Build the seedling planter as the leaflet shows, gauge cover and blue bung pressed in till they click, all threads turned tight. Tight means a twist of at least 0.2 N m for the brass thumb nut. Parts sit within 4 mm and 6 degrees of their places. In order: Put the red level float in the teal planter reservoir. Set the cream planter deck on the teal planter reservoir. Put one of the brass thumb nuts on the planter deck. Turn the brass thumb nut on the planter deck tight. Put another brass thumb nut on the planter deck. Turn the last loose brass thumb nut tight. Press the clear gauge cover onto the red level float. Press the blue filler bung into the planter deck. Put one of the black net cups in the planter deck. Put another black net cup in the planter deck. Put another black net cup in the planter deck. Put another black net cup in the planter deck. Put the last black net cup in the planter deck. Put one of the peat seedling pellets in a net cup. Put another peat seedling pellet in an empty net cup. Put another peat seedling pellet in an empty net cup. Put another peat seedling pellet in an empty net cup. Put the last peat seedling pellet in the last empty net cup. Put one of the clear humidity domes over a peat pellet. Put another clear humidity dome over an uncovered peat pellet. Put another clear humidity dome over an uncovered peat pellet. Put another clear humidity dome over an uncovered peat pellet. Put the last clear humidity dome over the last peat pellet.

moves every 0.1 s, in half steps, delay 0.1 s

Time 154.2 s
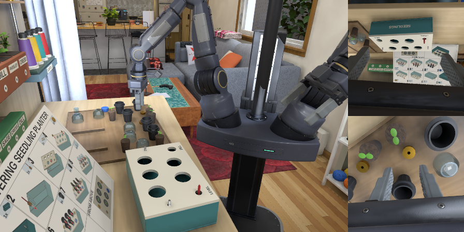C524 R463610500500600500487500401040e517497513 L577568394432573494509500400110e661497456

R502500499
R503500500
hold
hold
R503500497498510501500
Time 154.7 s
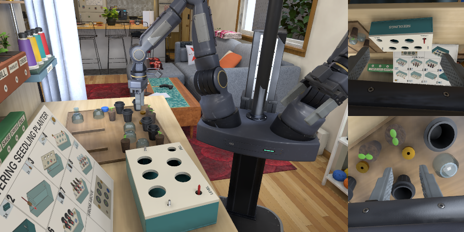C524 R463610500500600500487500401040e517497513 L577568394432573494509500400110e661497456

R506502495498524501500
R508506493500532500500
R506508495500532500500
R505530496500522500500
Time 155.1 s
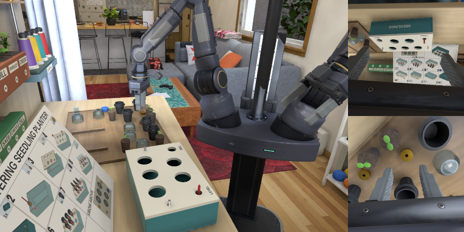C524 R464611499500600500467500405040e517497513 L577568394432573494509500400110e661497456

R503556497
R503566497
R500560500500500500500
R501548502
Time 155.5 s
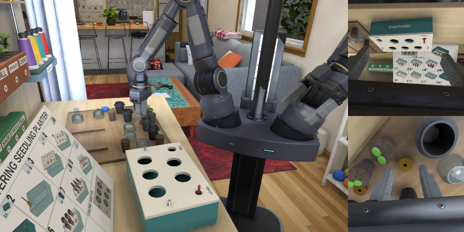C524 R465622498500600500464500407040e509497503 L577568394432573494509500400110e661497456

R501536502
R501518502
hold
hold
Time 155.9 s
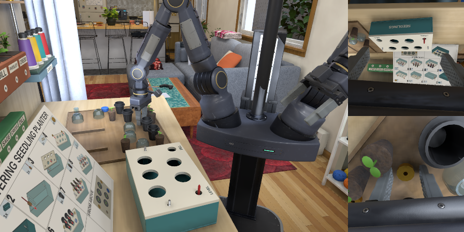C524 R464628499500600500464500407040e501500494 L577568394432573494509500400110e661497456

R501498502500500500478
hold
hold
hold
hold
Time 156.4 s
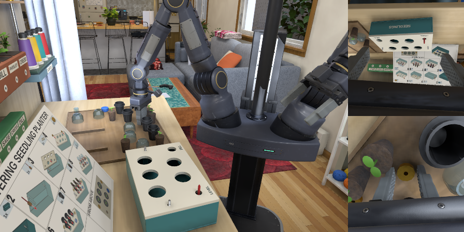C524 R464628499500600500464500407026e501500494 L577568394432573494509500400110e661497456

hold
hold
R502498499500500500490
hold
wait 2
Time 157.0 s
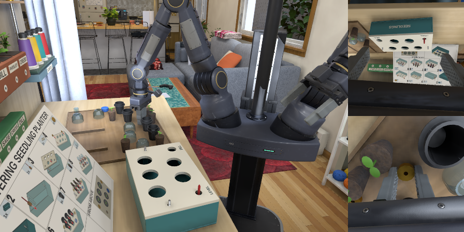C524 R464628498500600500464500407025e501500494 L577568394432573494509500400110e661497456

R501466502
R502430499
R503406492
R507400484500496500500
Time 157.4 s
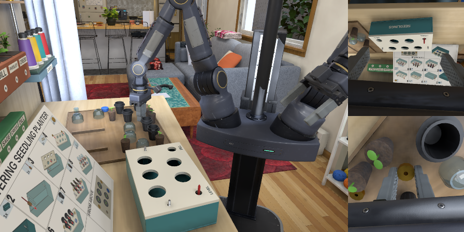C524 R465619498500600500464500407025e513497508 L577568394432573494509500400110e661497456

R510420462500474500500
R515448437500450500500
R519474415500434500500
R523488404500430500500
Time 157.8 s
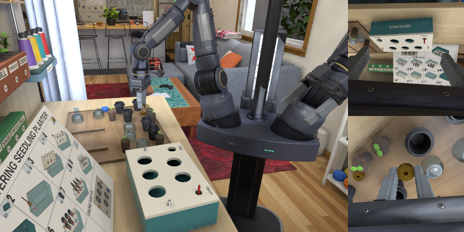C524 R467605488500600500487500401025e520498520 L577568394432573494509500400110e661497456

R525494400500430500500
R525494400499430498500
R523492398499430498500
R522492400500430500500
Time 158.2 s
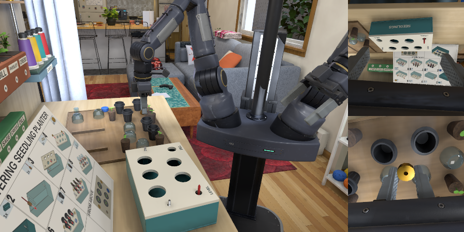C524 R472603468500600500537500407025e513498513 L577568394432573494509500400110e661497456

R523492398500430500500
R525492400497430500500
R525492400497430500500
R523494398499430498500
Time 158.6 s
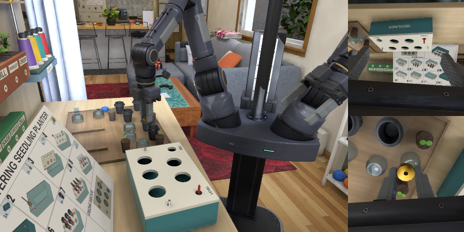C524 R477602447500600500577500436025e509497500 L577568394432573494509500400110e661497456

R523494398500428500500
R523492401500430500500
R525492400498430501500
R525492400497430500500
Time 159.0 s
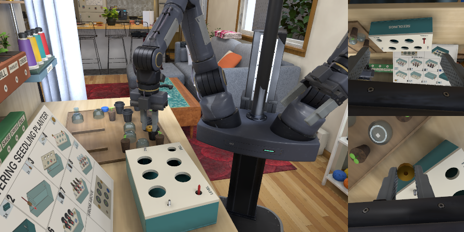C524 R482601426500600501598500481025e506499484 L577568393432573494509500400110e661497456

R525492400499428498500
R522492402500432500500
R522492402498430501500
R523492401498430501500
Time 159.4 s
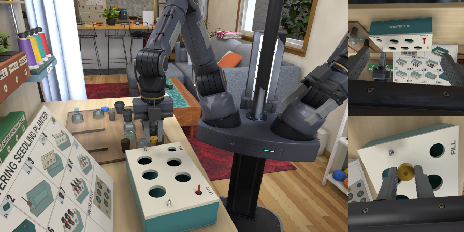C524 R487599405500600501595500531025e505503468 L577568394432573494509500400110e661497456

R523492401498430501500
R523492401500430500500
R522492400499428498500
R522494402499430498500
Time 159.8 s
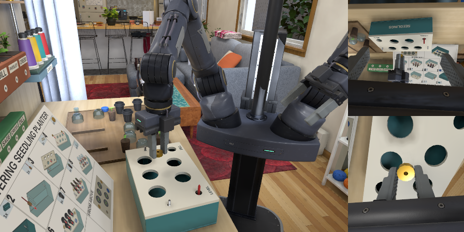C524 R491598386500600501572500570025e504509457 L577568394432573494509500400110e661497456

R523492401497430500500
R523492404498432501500
R521492414498438501500
R517496430498450501500
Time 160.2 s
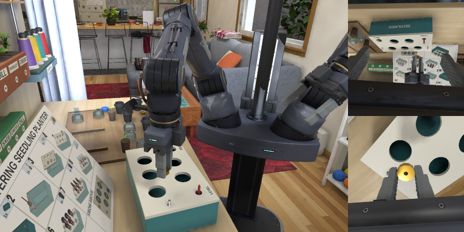C524 R496597365500600501529499596025e504520441 L577568394432573494509500400110e661497456

R510496460497472500500
R502496487500490500500
hold
R500498503
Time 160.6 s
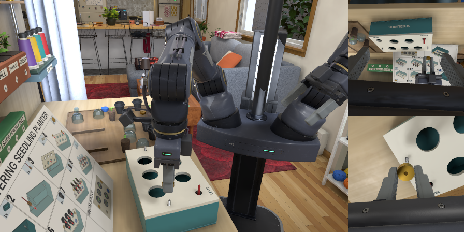C524 R498596356500600500506500600025e506527433 L577568393432573494509500400110e661497456

R501502502
R504514502
R505530503
R504538505
